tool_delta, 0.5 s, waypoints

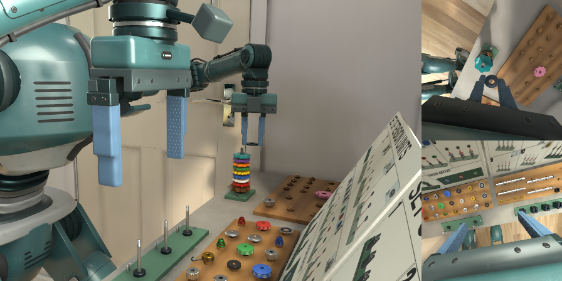R -65 91 370, 0 100 0, -41 0 -91, 110. L 109 169 897, 0 100 0, 99 0 -12, 29. Base. Camera 326, 0 19 98, 100 -2 0

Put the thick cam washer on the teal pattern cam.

R500500500 L523474506501500534488 B499500500
